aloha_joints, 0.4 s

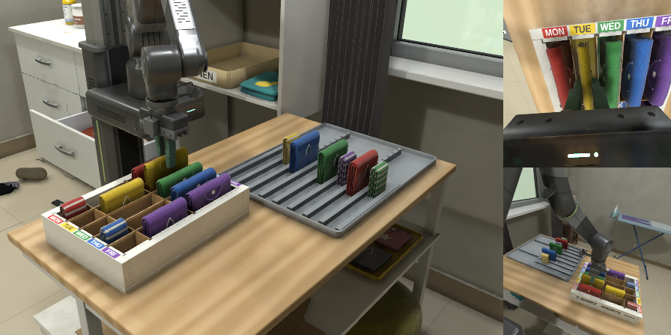R joints 27 46 88 0 47 60, 477 -287 118, 0 0 -100, 100 6 0, 16. Torso joints 471. Base. Camera 1324 -944 638, -59 66 -45, 74 67 1
[0.473, 0.801, 1.528, -0.002, 0.815, 1.040, 0.14, 0.471, 0.000, 0.000, 0.000]

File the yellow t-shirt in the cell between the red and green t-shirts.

[0.474, 0.850, 1.538, -0.001, 0.751, 1.039, 0.31, 0.471, 0.000, 0.000, 0.000]
